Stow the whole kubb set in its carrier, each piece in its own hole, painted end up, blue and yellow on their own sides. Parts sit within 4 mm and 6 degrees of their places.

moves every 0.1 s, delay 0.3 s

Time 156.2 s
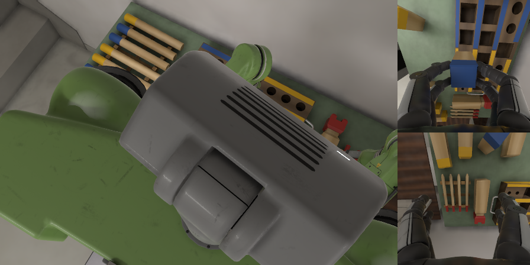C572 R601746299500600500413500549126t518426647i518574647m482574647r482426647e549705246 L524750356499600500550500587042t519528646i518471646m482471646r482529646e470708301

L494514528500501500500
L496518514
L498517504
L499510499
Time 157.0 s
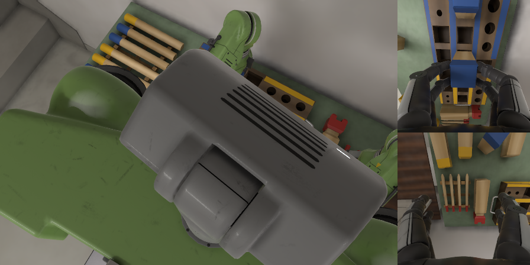C572 R601746299500600500413500549126t518426647i518574647m482574647r482426647e549705246 L520757379500600499552501585042t519528646i518471646m482471646r482529646e478708316

L500504500501500500500
L500504499
L500504499501501500500
L500504499
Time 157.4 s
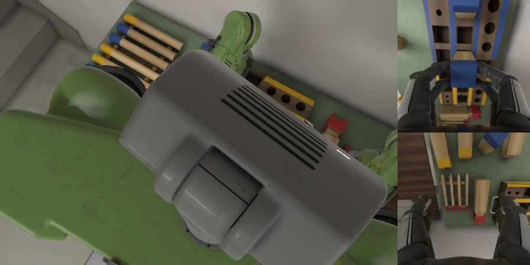C572 R601746299500600500413500549126t518426647i518574647m482574647r482426647e549705246 L520758379500600500552500585042t519528646i518471646m482471646r482529646e478708316

L499505499
L499505499
L499506499
L499508499
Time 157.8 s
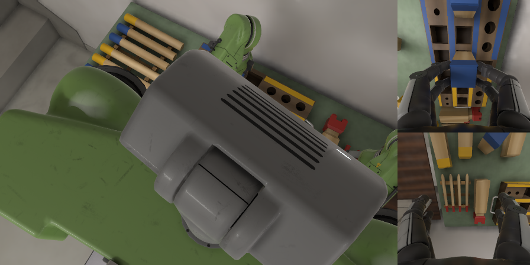C572 R601746299500600500413500549126t518426647i518574647m482574647r482426647e549705246 L521760379500600501553500585042t519528646i518471646m482471646r482529646e477709315

L499510499
L500511499
L500512499
L500512499
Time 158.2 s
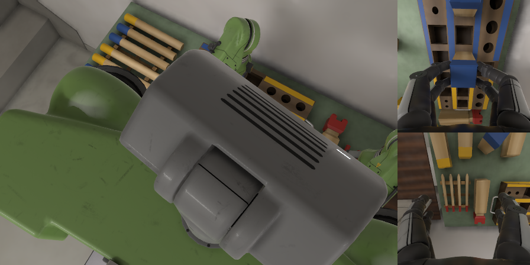C572 R601746299500600500413500549126t518426647i518574647m482574647r482426647e549705246 L521764378500600500553500585042t519528646i518471646m482471646r482529646e477710315

L499511499
L499508499
L499505499
hold
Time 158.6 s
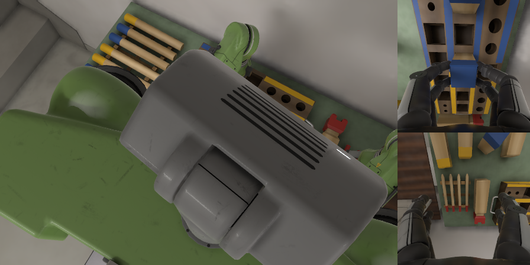C572 R601746299500600500413500549126t518426647i518574647m482574647r482426647e549705246 L521769378500600501553500585042t519528646i518471646m482471646r482529646e477712315

hold
hold
L499501500t500482494i500526492m500525492r500475492
Lt500494498i500509498m500509498r500491498
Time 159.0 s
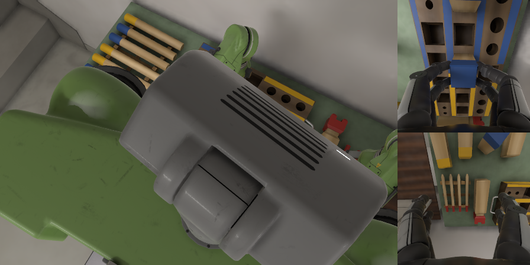C572 R601746299500600500413500549126t518426647i518574647m482574647r482426647e549705246 L521771378500600501553500585042t519528646i518471646m482471646r482529646e477712315

L499501499t500501500i500499500m500499500r500501500
Lt500501500i500499500m500499500r500501500
Lt500502500i500499500m500499500r500501500
Lt500502500i500498500m500498500r500502500
Lt500502500i500498500m500498500r500502500
Li500498500r500502500
L499497499t500501500
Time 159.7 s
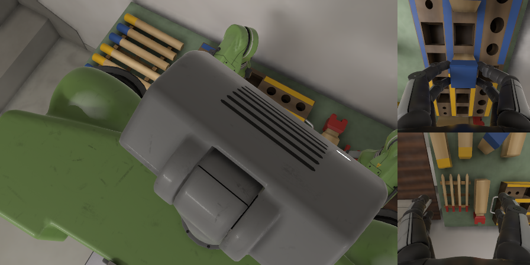C572 R601746299500600500413500549126t518426647i518574647m482574647r482426647e549705246 L521771378500600501553500585046t519531646i518469646m482469646r482531646e477712315

L499488499t500501500m500499500r500502500
L498478500
L493468500500499500500t500501501i500499501r500501501
L484464500499498500500
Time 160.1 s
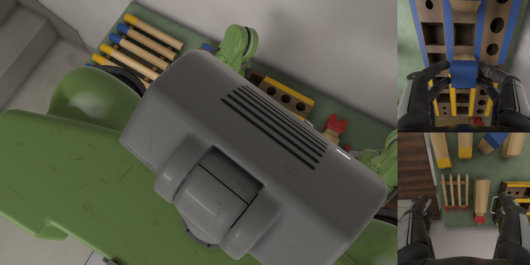C572 R601746299500600500413500549126t518426647i518574647m482574647r482426647e549705246 L521770378500600501553500585050t519533646i518467646m482467646r482533646e477712314

L465471500498496500500
L447481501497495500500m500499501
L436492500496494500500
L433498499497493500500
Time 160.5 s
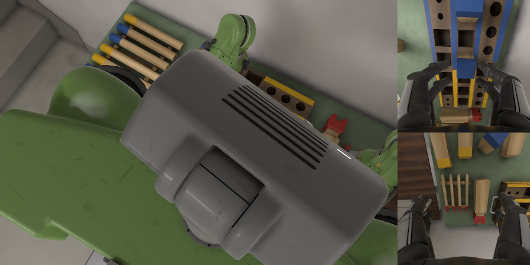C572 R601746299500600500413500549126t518426647i518574647m482574647r482426647e549705246 L516757379500600500551499586053t519534647i518465647m482466646r482534647e476709314

L432502497497492500500
L432503496497492500500
L433504494498493501500
L434503493499493501500
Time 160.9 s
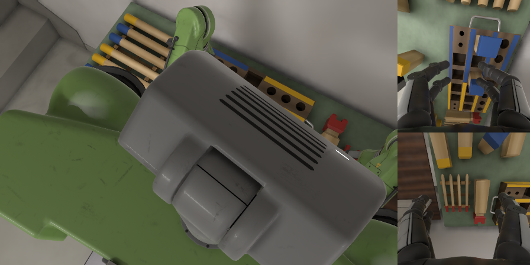C572 R601746299500600500413500549126t518426647i518574647m482574647r482426647e549705246 L487754378502600496541503591053t519534647i518465647m482465647r482534647e466707308

L433503491499492501500
L433502489499492501500
L433501486500493501500
L434499484501493501500
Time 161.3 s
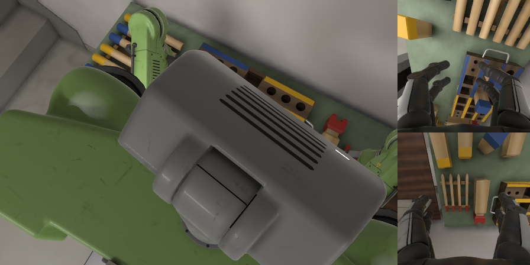C572 R601746299500600500413500549126t518426647i518574647m482574647r482426647e549705246 L459756376504600494531504595053t519534647i518465647m482465647r482534647e462707304

L435498480501493502500
L437498476501494502500
L441498472502494503500
L445499470502494503500
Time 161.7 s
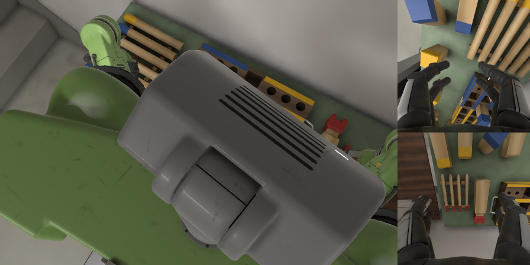C572 R601746299500600500413500549126t518426647i518574647m482574647r482426647e549705246 L432755369504600496521503598053t519534647i518465647m482465647r482534647e459706302

L455505472502496503500
L465511476502497503500
L480518485
L493520494
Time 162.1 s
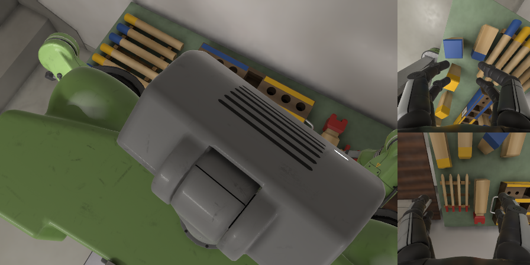C572 R601746299500600500413500549126t518426647i518574647m482574647r482426647e549705246 L410756358502600499514500599053t519534647i518465647m482465647r482534647e457706300

L500514499
hold
hold
hold
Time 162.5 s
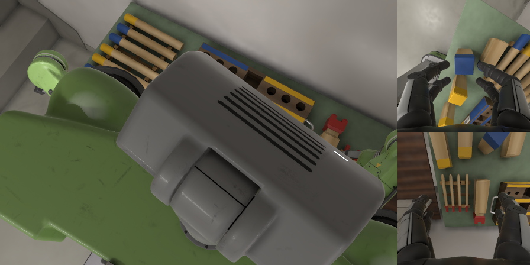C572 R601746299500600500413500549126t518426647i518574647m482574647r482426647e549705246 L405762354501600500512500599053t519534647i518465647m482465647r482534647e458708300

hold
hold
L499507500t500504500i500496500m500496500r500504500
L499515500
L500519500
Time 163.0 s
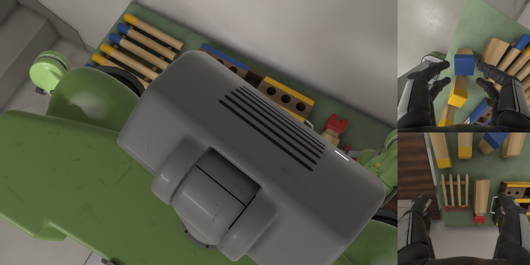C572 R601746299500600500413500549126t518426647i518574647m482574647r482426647e549705246 L405763355500600500512500599053t519534647i518465647m482465647r482534647e458708299

L500519500500499500500
L500516499
L500512499
L500506499
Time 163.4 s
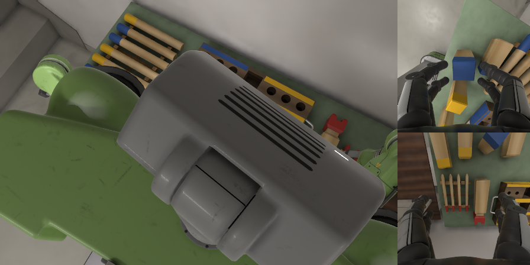C572 R601746299500600500413500549126t518426647i518574647m482574647r482426647e549705246 L405770355500600500512500599060t519538647i518462647m482462647r482538647e458710300

hold
hold
hold
hold
